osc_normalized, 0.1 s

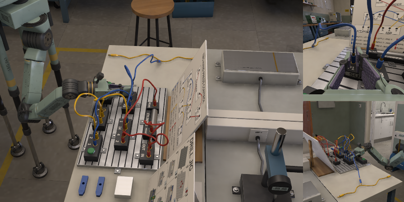R 761 48 77, 64 75 -17, 76 -65 1, 12. Base. Camera 1672 -865 1199, -48 56 -68, 77 64 -2

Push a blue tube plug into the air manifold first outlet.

[-0.002, 0.000, 0.003, 0.000, 0.000, 0.000, 1.00, 0.000, 0.000, 0.000]
